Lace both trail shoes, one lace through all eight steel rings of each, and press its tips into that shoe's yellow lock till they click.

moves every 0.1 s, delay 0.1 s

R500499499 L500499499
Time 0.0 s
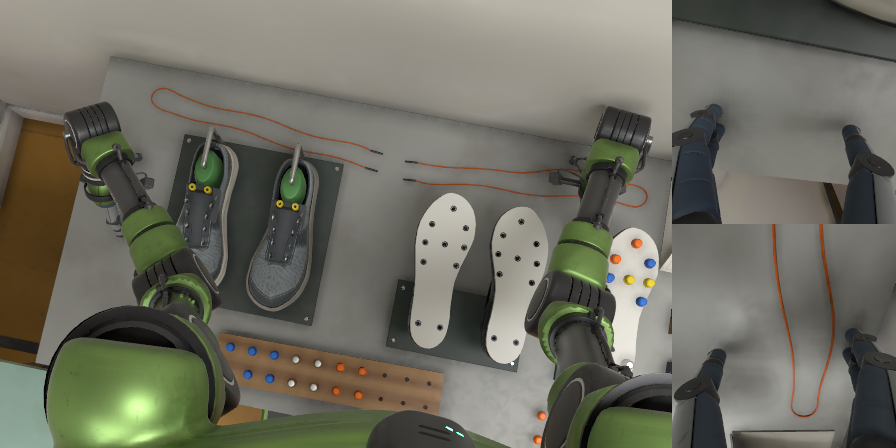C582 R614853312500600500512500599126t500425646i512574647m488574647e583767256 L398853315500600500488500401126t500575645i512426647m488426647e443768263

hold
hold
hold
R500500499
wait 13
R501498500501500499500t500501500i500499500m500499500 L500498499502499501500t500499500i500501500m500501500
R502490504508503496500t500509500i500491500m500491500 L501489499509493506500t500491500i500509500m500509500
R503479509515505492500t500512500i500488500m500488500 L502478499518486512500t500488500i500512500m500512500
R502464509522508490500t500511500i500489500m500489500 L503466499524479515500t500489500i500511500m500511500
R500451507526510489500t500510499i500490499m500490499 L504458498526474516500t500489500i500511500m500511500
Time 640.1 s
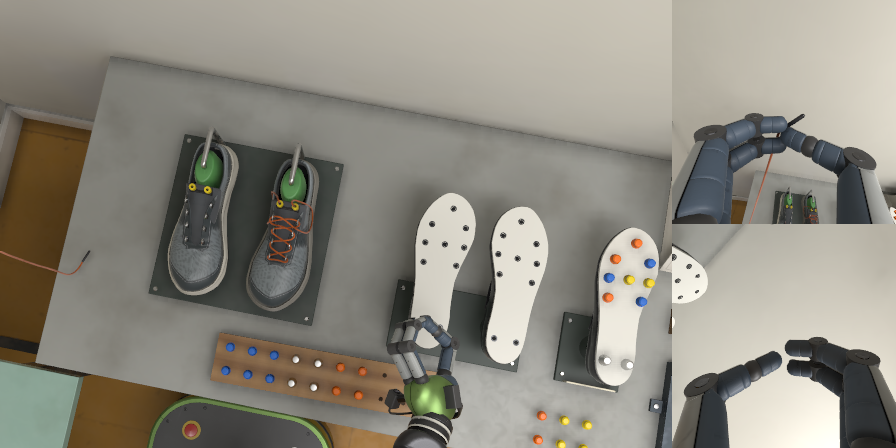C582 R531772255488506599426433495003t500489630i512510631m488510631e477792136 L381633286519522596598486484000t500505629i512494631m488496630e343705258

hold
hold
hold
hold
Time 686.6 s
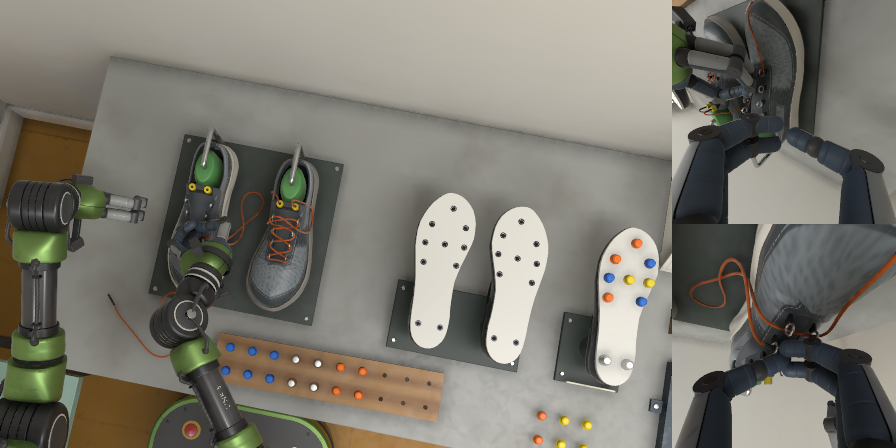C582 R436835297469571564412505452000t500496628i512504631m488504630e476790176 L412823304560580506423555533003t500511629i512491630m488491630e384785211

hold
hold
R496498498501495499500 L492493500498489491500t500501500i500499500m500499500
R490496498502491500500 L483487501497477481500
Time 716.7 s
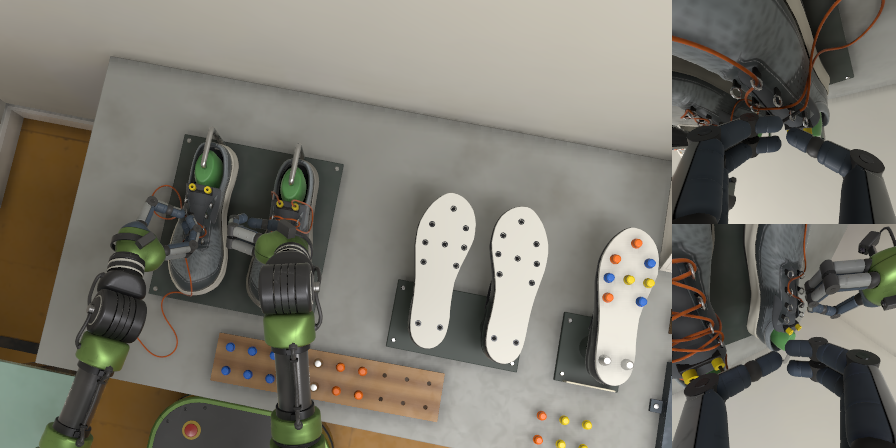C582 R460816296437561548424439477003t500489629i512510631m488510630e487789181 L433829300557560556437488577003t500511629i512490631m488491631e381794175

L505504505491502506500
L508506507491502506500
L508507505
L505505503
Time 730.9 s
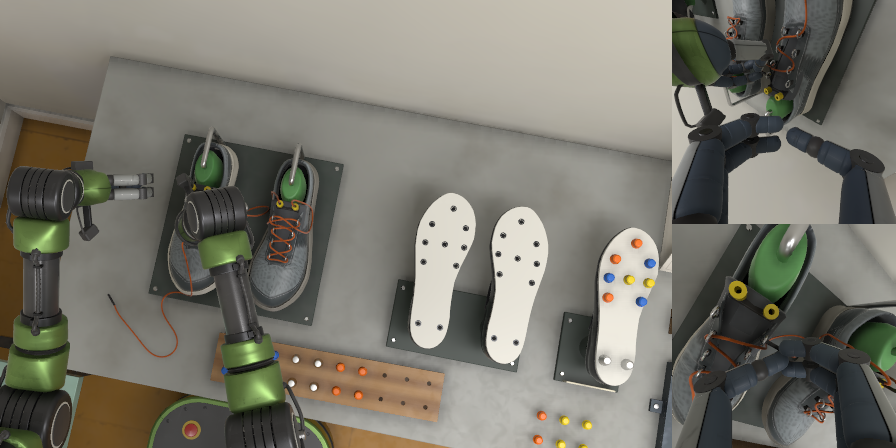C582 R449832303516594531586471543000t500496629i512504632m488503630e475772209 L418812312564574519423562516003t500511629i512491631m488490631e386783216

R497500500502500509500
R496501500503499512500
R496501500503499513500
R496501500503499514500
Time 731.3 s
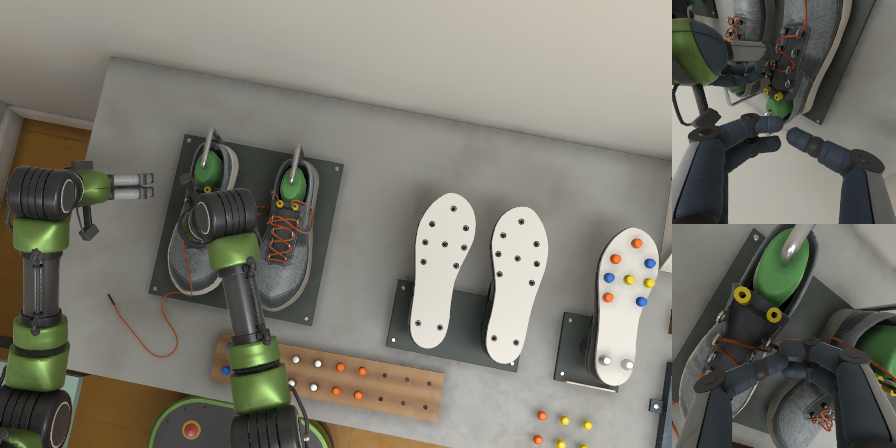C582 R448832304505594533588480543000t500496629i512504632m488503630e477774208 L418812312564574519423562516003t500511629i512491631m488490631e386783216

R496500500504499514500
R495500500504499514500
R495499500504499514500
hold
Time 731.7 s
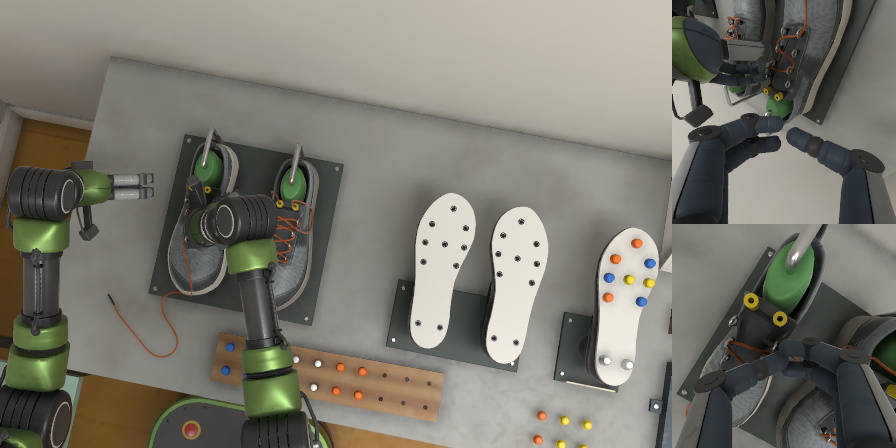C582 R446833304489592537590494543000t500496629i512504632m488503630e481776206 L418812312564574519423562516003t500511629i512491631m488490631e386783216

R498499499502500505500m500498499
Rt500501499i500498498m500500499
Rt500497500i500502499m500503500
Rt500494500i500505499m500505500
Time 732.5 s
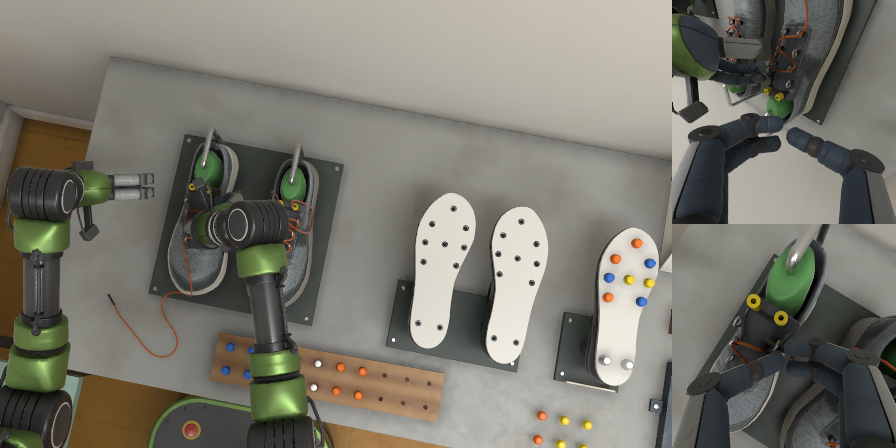C582 R445833304485591538590497543001t500491628i512509631m488509630e482777204 L418812312564574519423562516003t500511629i512491631m488490631e386783216

Rt500494503
hold
R499498499
R500491496500499499500t500496503
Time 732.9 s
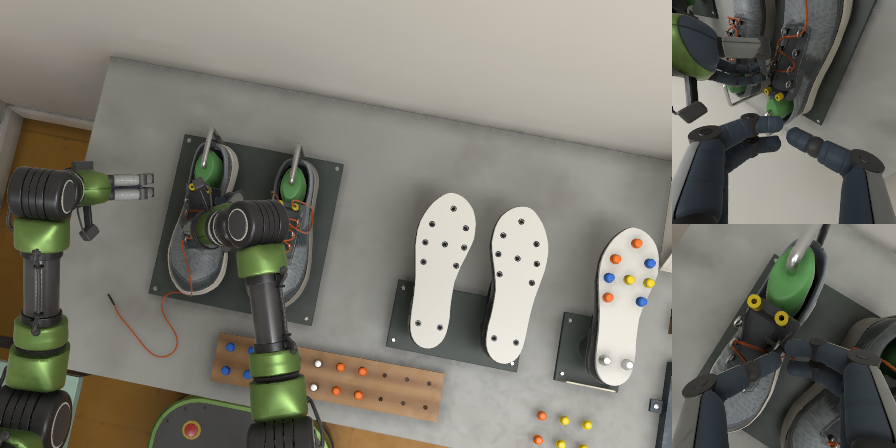C582 R445832304484591538590497543004t500489629i512510631m488510630e482777204 L418812312564574519423562516003t500511629i512491631m488490631e386783216

R501484493503497498500
R501482492513490492500t500499502
R501487492524481486500t500503499
R500492494531473480500
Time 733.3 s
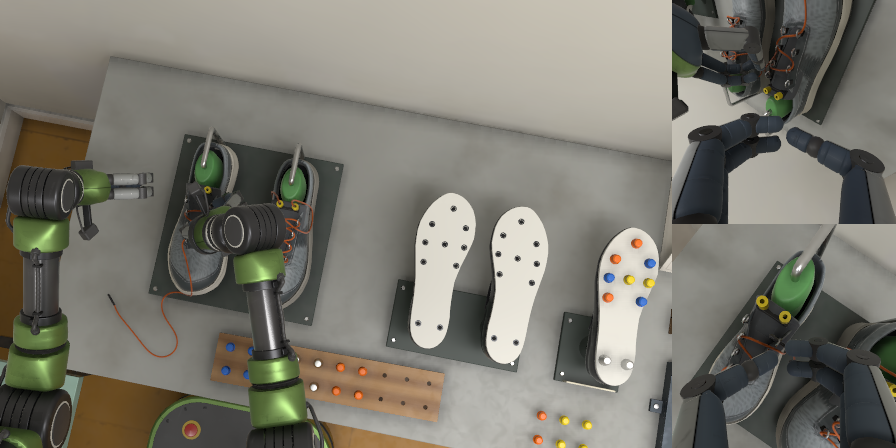C582 R446828303487587548585485551006t500486631i512510631m488510630e481780199 L418812312564574519423562516003t500511629i512491631m488490631e386783216

R499497496533469476500t500503498
R498499498531467474500
R498500499529466473500
R498499499526465472500
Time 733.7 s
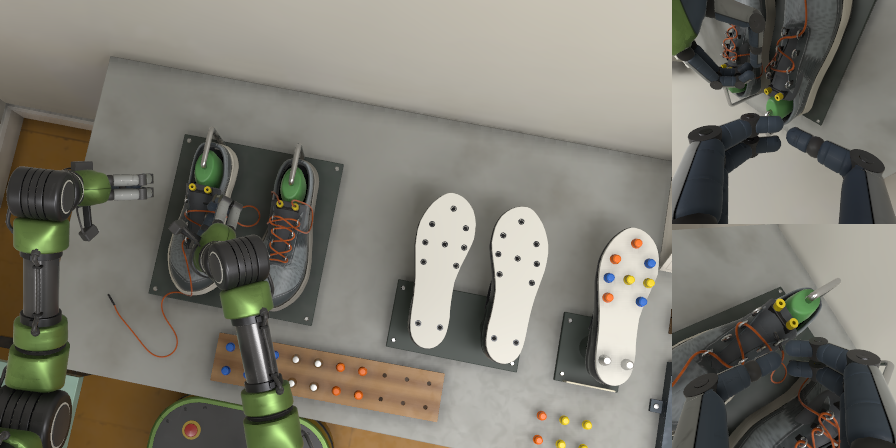C582 R445827302485567573551443564004t500489629i512510631m488510630e481785189 L418812312564574519423562516003t500511629i512491631m488490631e386783216

R498499500523465470500
R498499500521464469500
R499499500519464468500
R499499500516463467500
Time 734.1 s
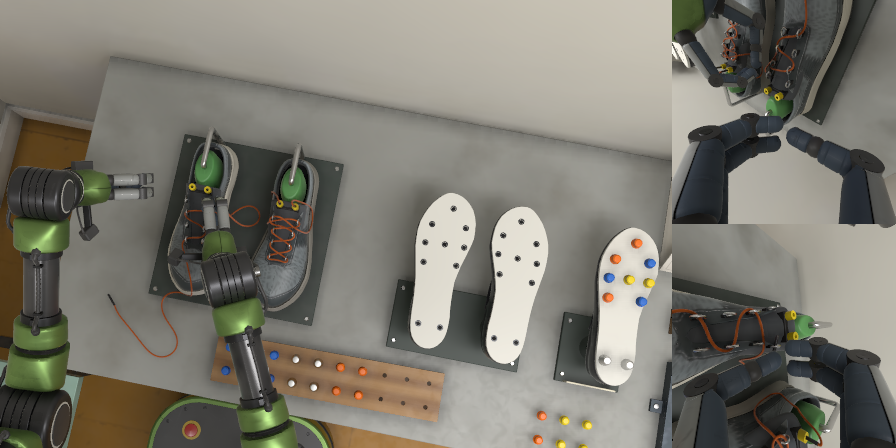C582 R444826303473554580499417556004t500489629i512510631m488510630e480787184 L418812312564574519423562516003t500511629i512491631m488490631e386783216

R499498501514463466500
R499498501512463466500
R498498501510463465500
R498498501508464464500
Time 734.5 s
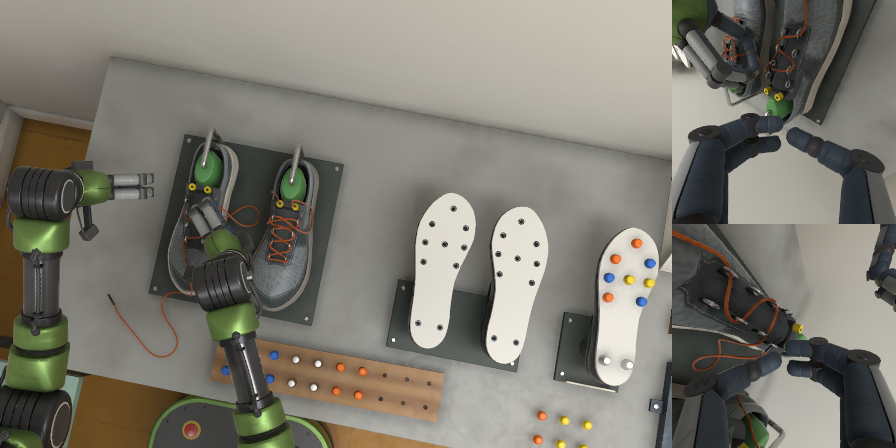C582 R444826304460555574446421529004t500489629i512510631m488510630e479787184 L418812312564574519423562516003t500511629i512491631m488490631e386783216

R498497502506464463500
R498497501504465462500
R498497502502465462500
R497496502500466461500
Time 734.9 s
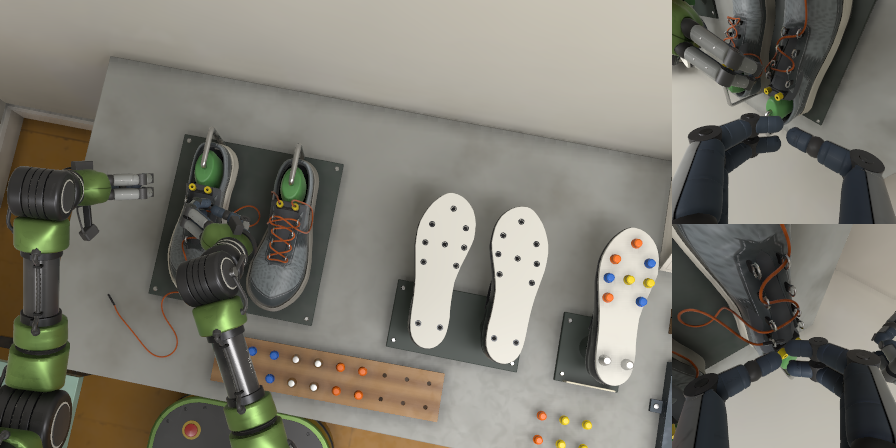C582 R443825304459569560412453494004t500489629i512510631m488510630e477785187 L418812312564574519423562516003t500511629i512491631m488490631e386783216

R496497502499467462500
R496500503498472466500
R496504503497478473500
R498504502498487483500
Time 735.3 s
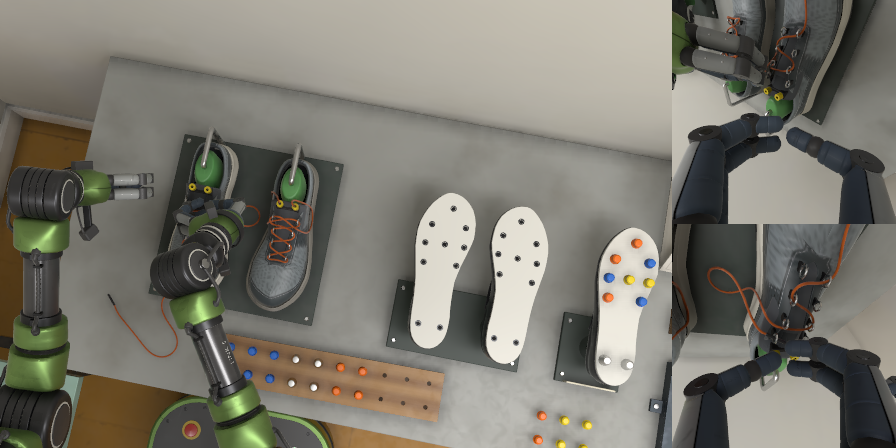C582 R442826305472584546408490462004t500489629i512510631m488510630e473783192 L418812312564574519423562516003t500511629i512491631m488490631e386783216

hold
R500500499
hold
hold
R500502499508500503500
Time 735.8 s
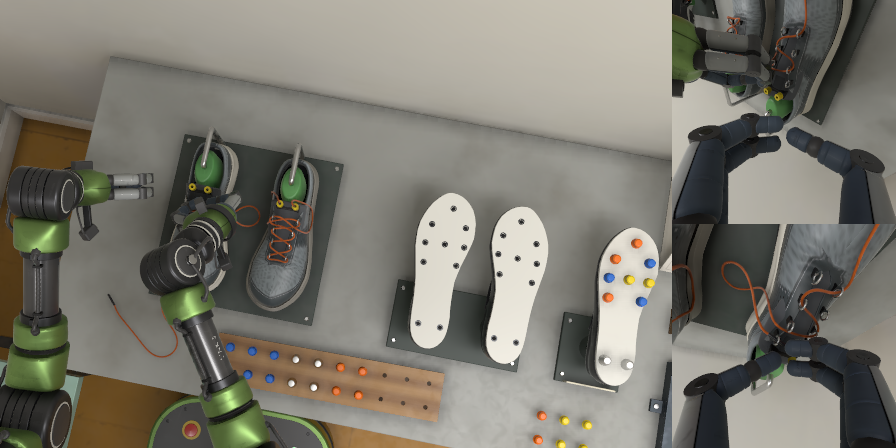C582 R441827305476586544410497457004t500489629i512510631m488510630e471782193 L418812312564574519423562516003t500511629i512491631m488490631e386783216

R499506500514499506500
R498510501515499506500
R497509504511499505500
R498507504
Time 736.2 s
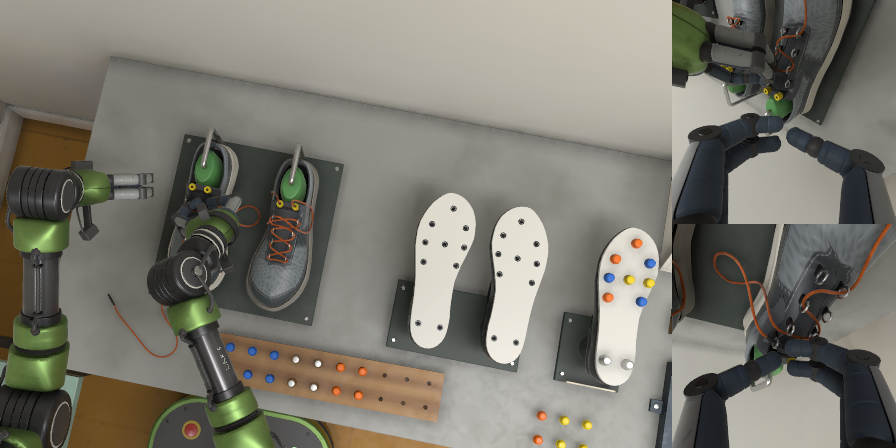C582 R441829306471578555410497456004t500489629i512510631m488510630e474785187 L418812312564574519423562516003t500511629i512491631m488490631e386783216

hold
R500502500501500500500
hold
Rt500499501
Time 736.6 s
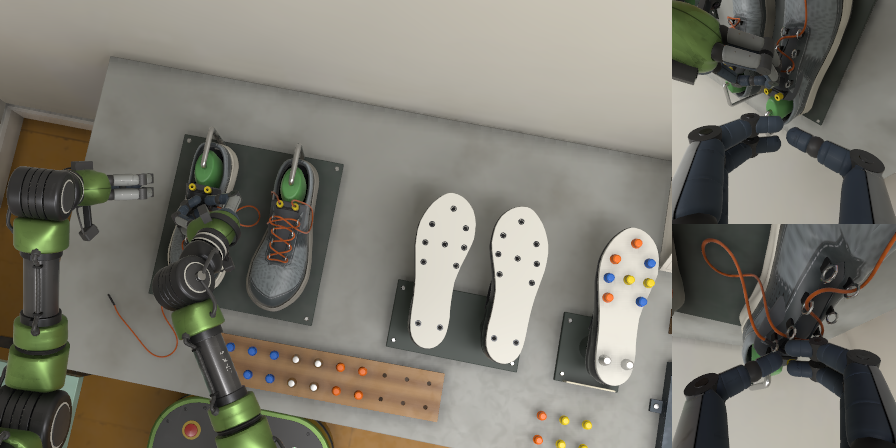C582 R440830308469576557411498455003t500490628i512510631m488510630e474785187 L418812312564574519423562516003t500511629i512491631m488490631e386783216

Rt500503501i500496500m500496500
Rt500504501i500495500m500495500
Ri500495500
Rt500501500i500499500m500499500
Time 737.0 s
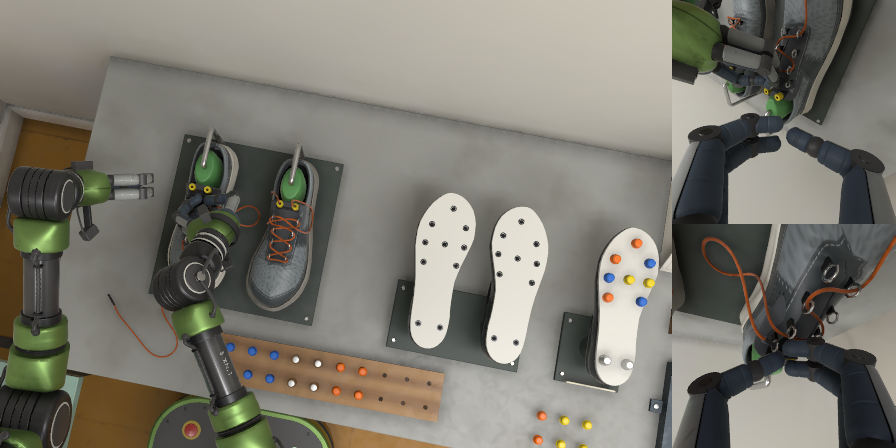C582 R440830308469576557411498455000t500493629i512506631m488506630e474785187 L418812312564574519423562516003t500511629i512491631m488490631e386783216

Rt500502499i500498499m500498499
Rt500504498i500497498m500497499
hold
Rt500503499m500498499
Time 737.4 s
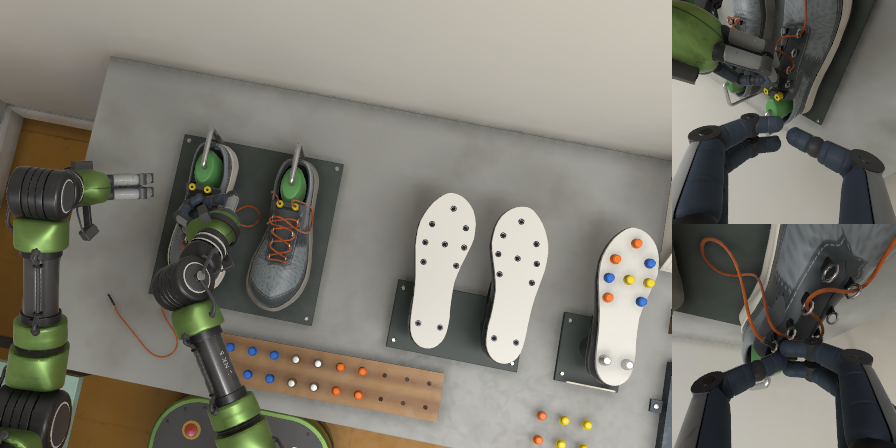C582 R440830308469576557411498455000t500495628i512505630m488504630e474785187 L418812312564574519423562516003t500511629i512491631m488490631e386783216

hold
hold
Rm500498499
R497499498499501497500 L496496500499494494500i500499500m500499500
R492499499497503491500 L487491501495485483500
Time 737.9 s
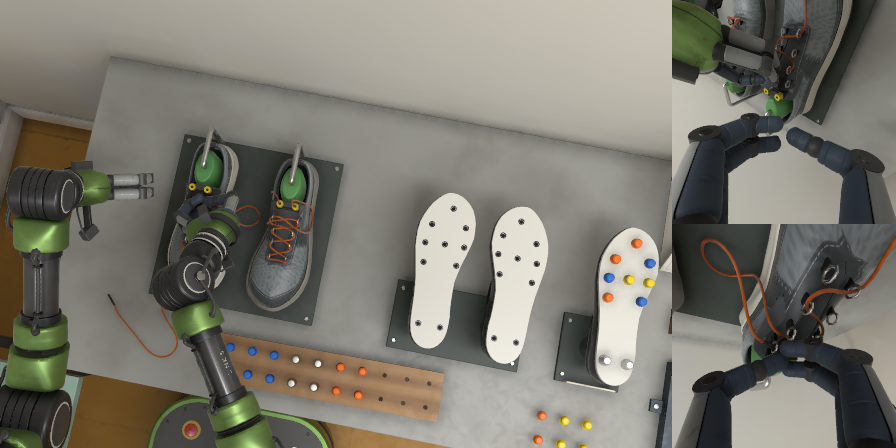C582 R440830308469576557411498455000t500495628i512505631m488504630e474785188 L418812312564574519423562516003t500511629i512491631m488490631e385783215

R485495500497504492500 L479486502492476473500
R480491501500502500500t500501500 L474483502491472467500
R480486502503499512500i500498499m500499500 L474482502490471465500
R484484500506497522500 L475482501490471465500
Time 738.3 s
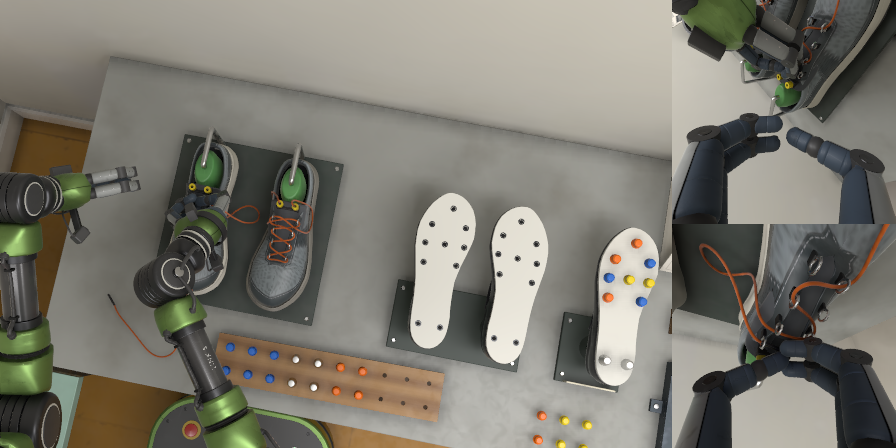C582 R435829308475578557409501458000t500495628i512505631m488504630e470783190 L411807313577554533445583492004t500511629i512490631m488490631e379785211

R489479499507496528500 L478481500488471465500
R491474497508495531500 L480481498487472466500
R491468497507494531500 L482481496485474465500
R492463496506493531500 L483481494483476465500
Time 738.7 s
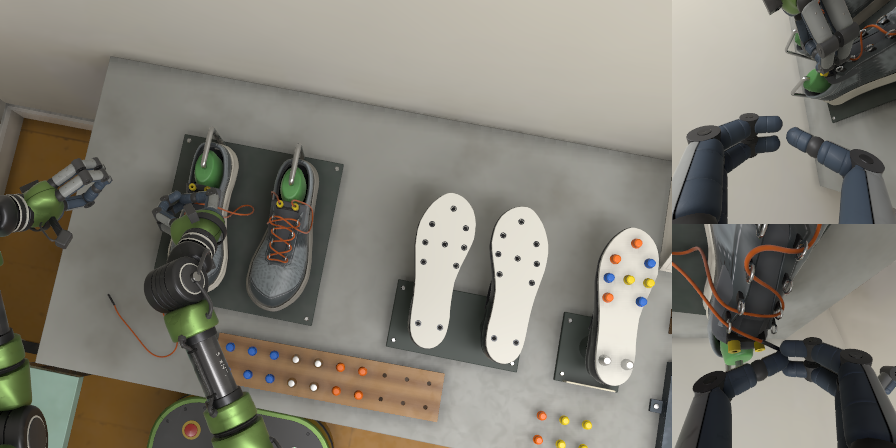C582 R430821308449562560415476453000t500495629i512505631m488504630e476786185 L404800314579527555490594468004t500511629i512490631m488490631e375788204

R494460496504491530500 L486481491480479464500
R497458494501488529500 L490480488478482463500
R499456494499484526500 L494480484476486463500
R500454494497480524500 L497479481474489463500
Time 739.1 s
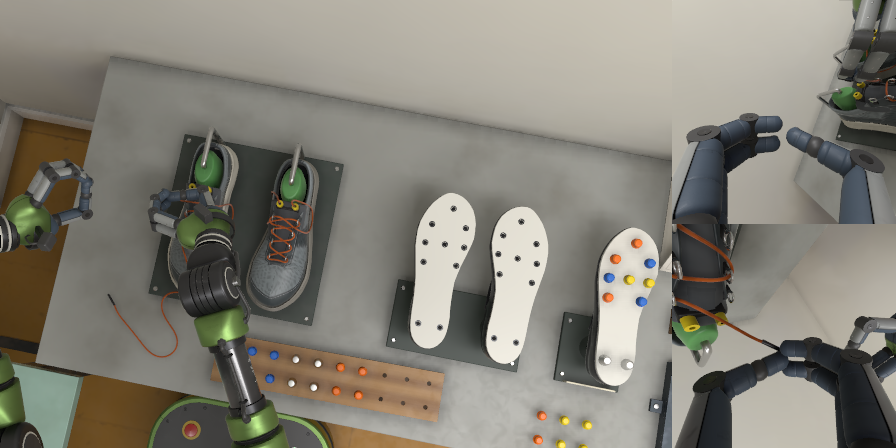C582 R427808306425538554434451444000t500495629i512505631m488504630e480787183 L399793311571509570539578451004t500511629i512490631m488489631e374790197

R499453495495476520500 L499480478473493463500
R496453495493473516500 L501480476472496463500
R492454496492471511500 L503480474472498463500
R488454497491470508500i500497498m500498499 L505480473472500463500
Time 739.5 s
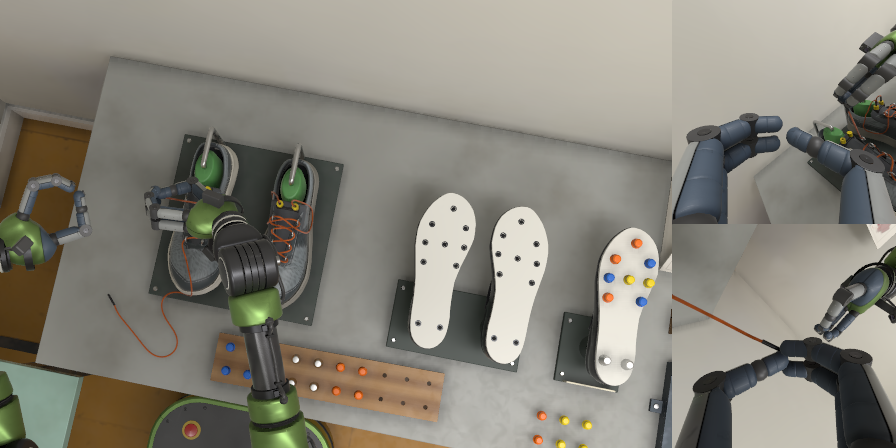C582 R425792304407522529464435434000t500495629i512505631m488504630e483783194 L398786304566502575570535437004t500511629i512490631m488490631e374792191

R484454498490470505500t500502499 L505481473473500462500
R482452498490470504500m500497499 L506481472473501462500
R481451498491473503500 L506481472473501462500
R482453498493478503500 L506481472472501462500
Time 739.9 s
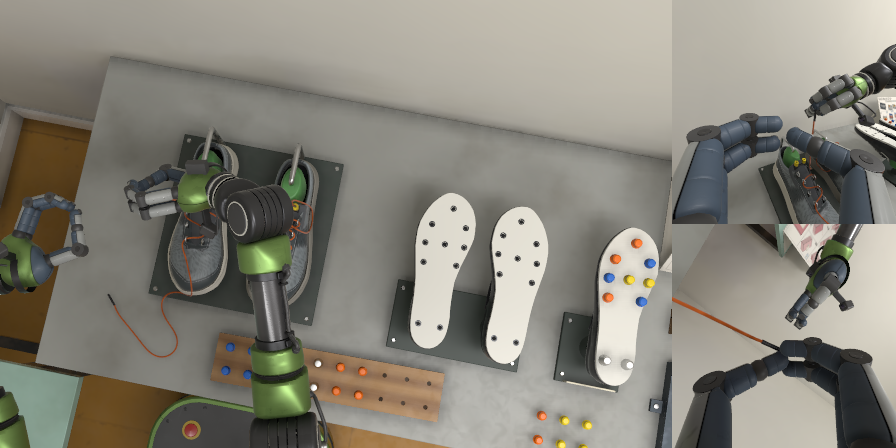C582 R420776303402517493492425434000t500496629i512505631m488504630e482769214 L400780295566497575573480435004t500511629i512490631m488490631e377793181

R484459497495484502500t500501499m500499499 L508480474472501463500
R486466497497491501500t500501500i500497499 L510480476472501463500
R491477497499495500500 L517481488476501467500
R497491498 L526484506483500475500
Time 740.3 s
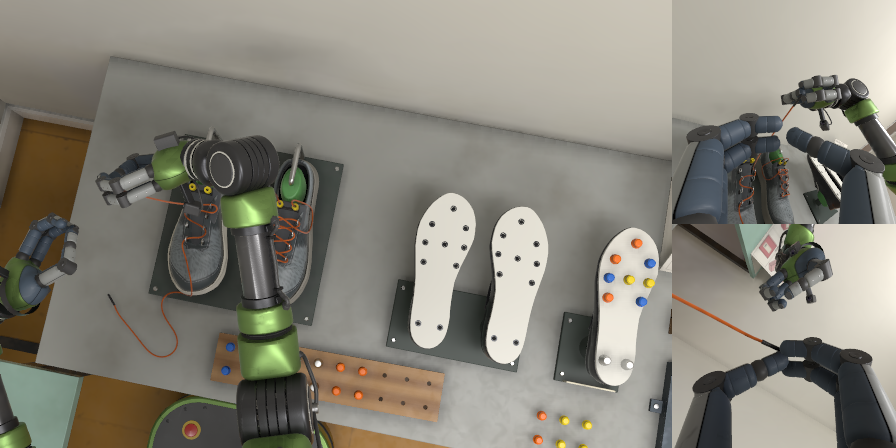C582 R414763302404514474505421438000t500495629i512505631m488504630e479760222 L403773287564493576553432449004t500511629i512490631m488490631e381794169

R502500499 L531488522490500485500
L530493528
R502502500 L522496522
L512498512
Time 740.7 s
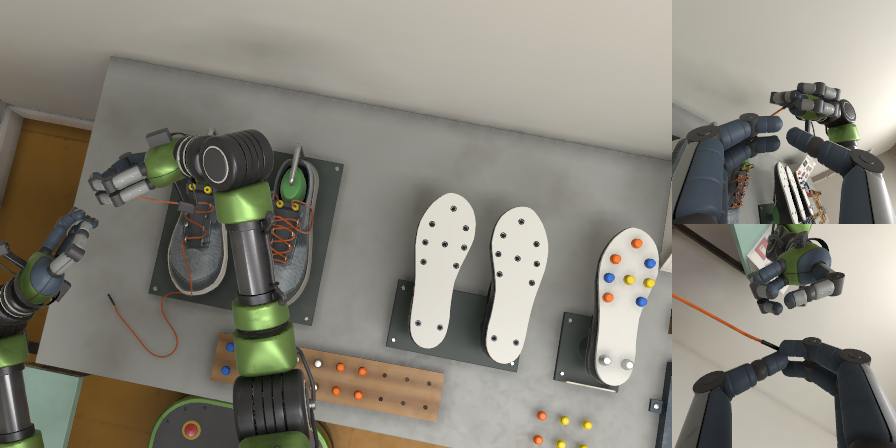C582 R414762302405514473506421439000t500495629i512504632m488504630e479760223 L412770294563491577539418458004t500511629i512490631m488490631e380794173

hold
hold
hold
hold
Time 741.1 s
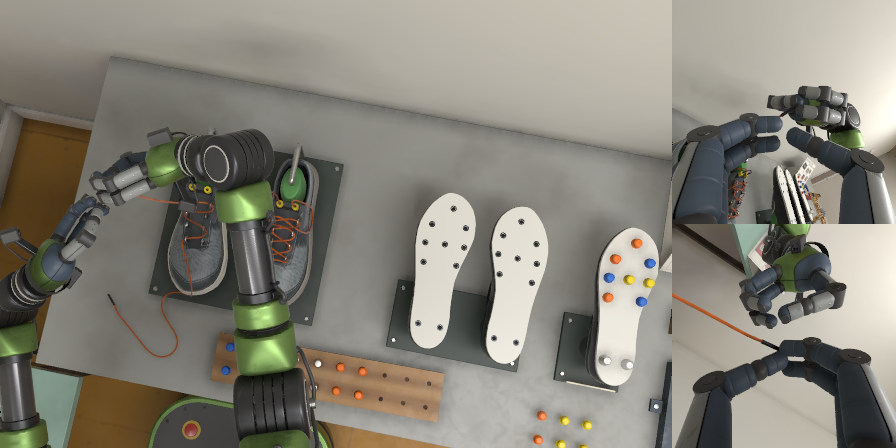C582 R414762302405514473506421438000t500495629i512504632m488504630e479760223 L414769296563491577539418458004t500511629i512490631m488490631e380794174

hold
hold
R501499499
hold
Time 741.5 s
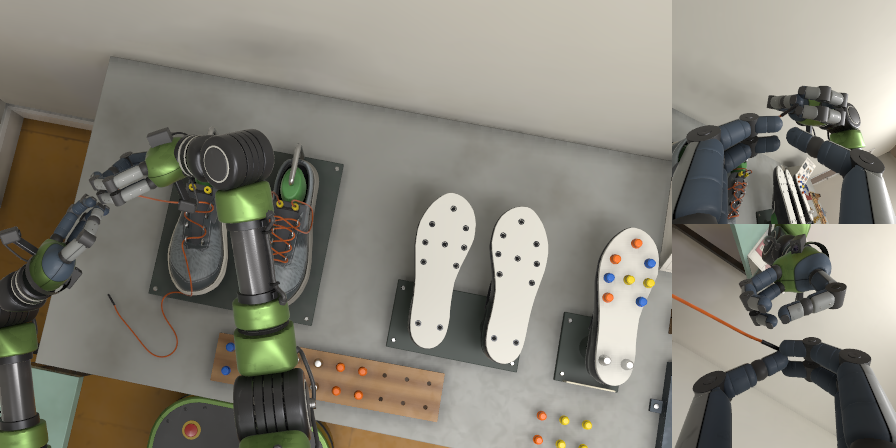C582 R414762302405514473506421438000t500495629i512504632m488504630e479760223 L414769296563491577539418458004t500511629i512490631m488490631e380794174

hold
hold
R501499499
L502499501502503501500
L503500505506509503500
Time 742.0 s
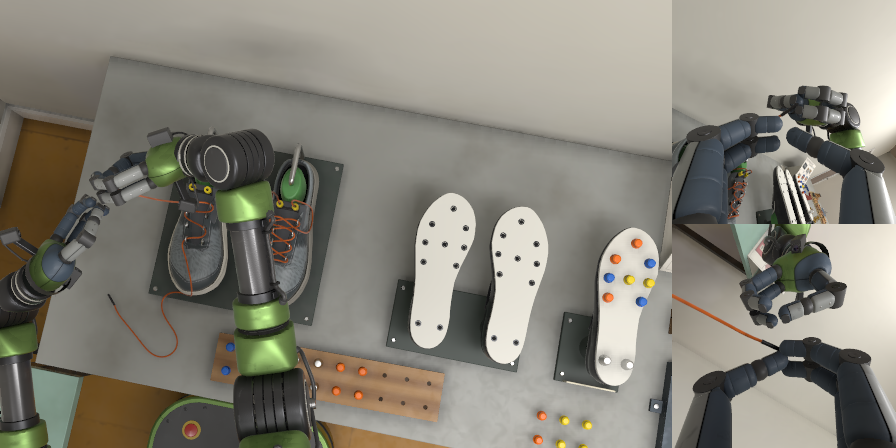C582 R414762302405514473506421438000t500495629i512504632m488504630e479760223 L414769296563490577539418458004t500511629i512490631m488490631e380794175

L504500509510514504500
L504500511512517505500
L506499512510515505500
L509497511507511504500
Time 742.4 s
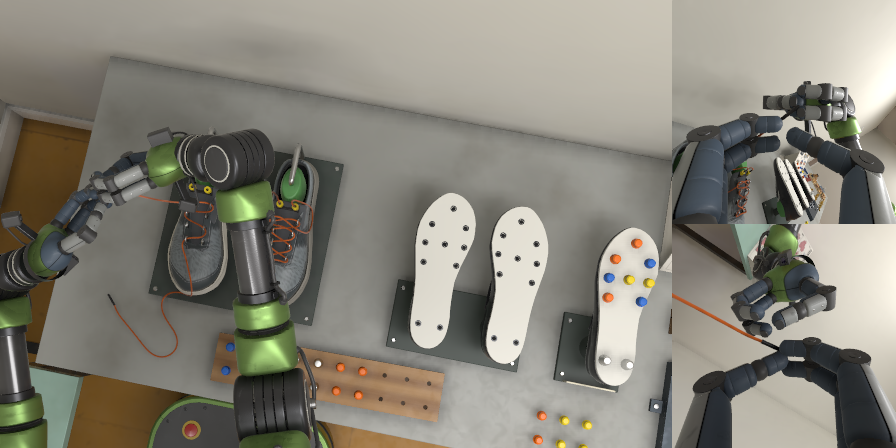C582 R414762303405514473506421438000t500495629i512504632m488504630e479760223 L416769300576485563534426442004t500511629i512490631m488490631e378792189

L510497508504506502500
L508497503
hold
hold
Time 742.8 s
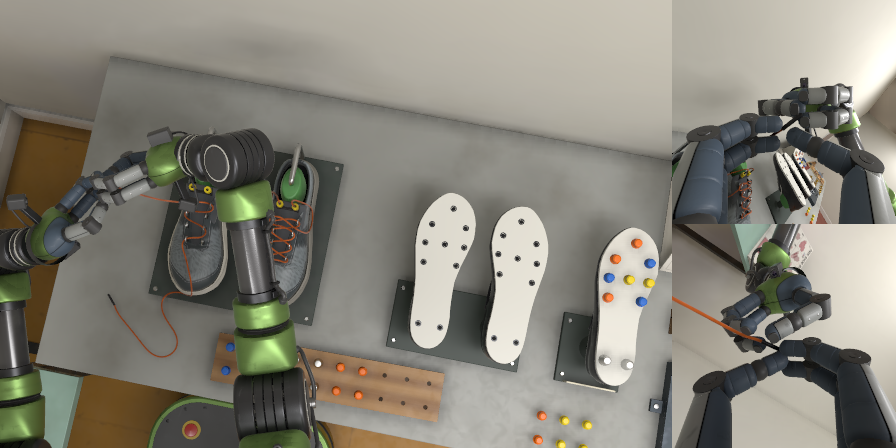C582 R414762302405514473506421438000t500495629i512504632m488504630e479760223 L418769302580485558532429437004t500511629i512490631m488490631e378791194

Lt500495500i500505500m500505500
hold
Lt500495500i500505500m500506500
Lt500495500i500505500m500506500
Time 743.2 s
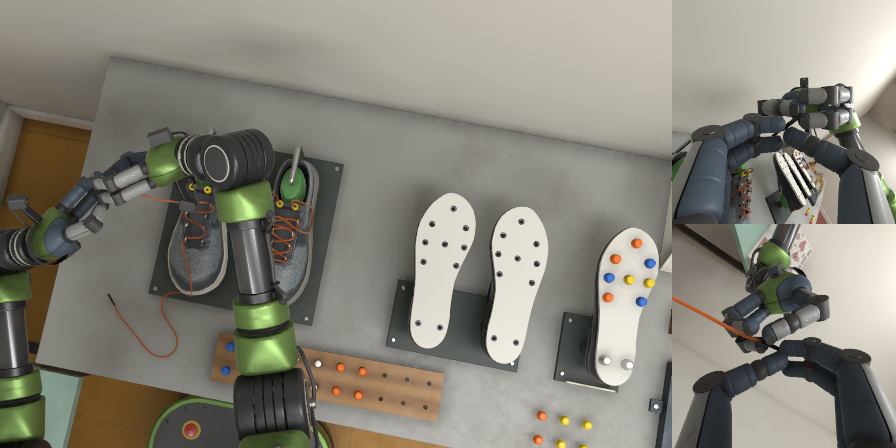C582 R414762302405514473506421438000t500495629i512504632m488504630e479760223 L418769302580485559532429438000t500507630i512494631m488494631e378791194

R501499498 Lt500499500i500500499m500506500
Lt500499499i500502499m500501499
Lt500496497i500504497m500503497
Lt500495497i500505498
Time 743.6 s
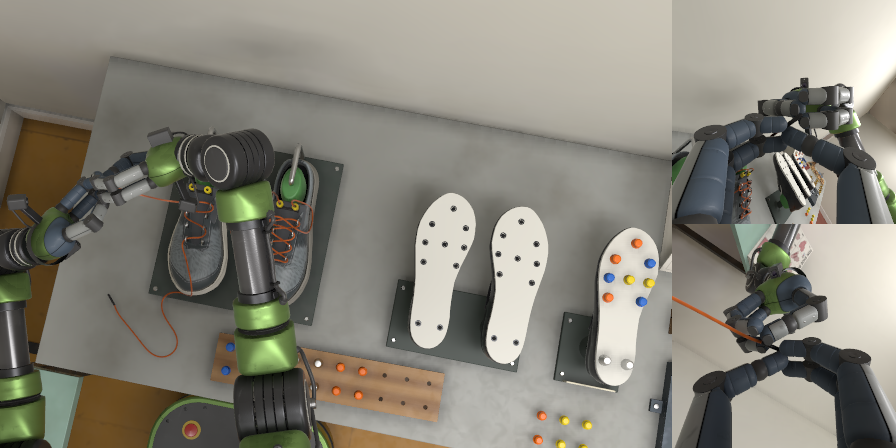C582 R414762302405514473506421438000t500495629i512504632m488504630e479760223 L418769302580485559532429438000t500506630i512495631m488497631e378791194

hold
hold
hold
hold
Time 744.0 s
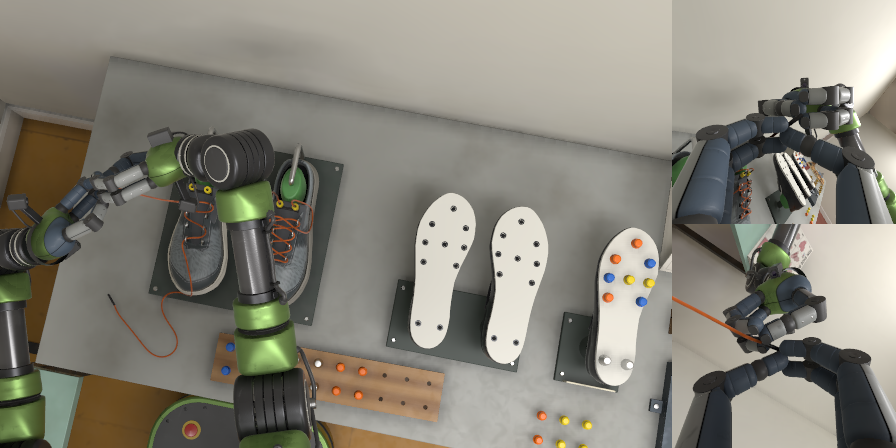C582 R414762302405514473506421438000t500495629i512504632m488504630e479760223 L418769302580485559532429438000t500504629i512495631m488497630e378791194

L501499498
hold
hold
hold
Ri500498498
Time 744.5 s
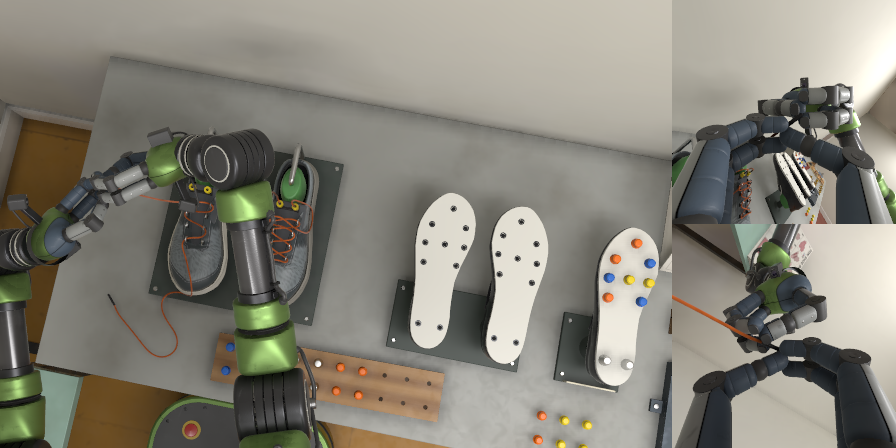C582 R414762302405514473506421438000t500495629i512505632m488504630e479760223 L418769302580485559532429438000t500504629i512495631m488497630e378791194

Rt500498500i500501499m500501500
Rt500495500i500504499m500504500
Rt500494501i500505499m500505500
Rt500494501
Rt500497501i500503500
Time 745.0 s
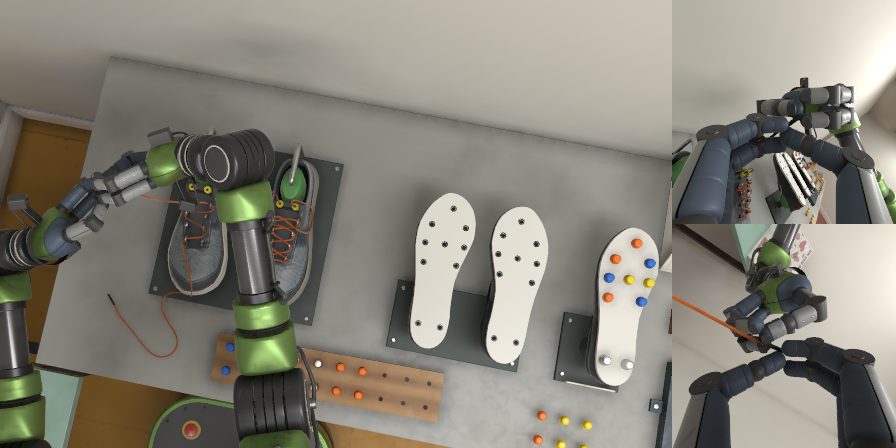C582 R414762302405514473506421438000t500491629i512508630m488508630e479760223 L418769302580485559532429438000t500504629i512495631m488497630e378791194

Rt500499500i500501500
hold
R507498500499501500500 L498500496502499501500
R518497503499501501500 L492503493504497504500
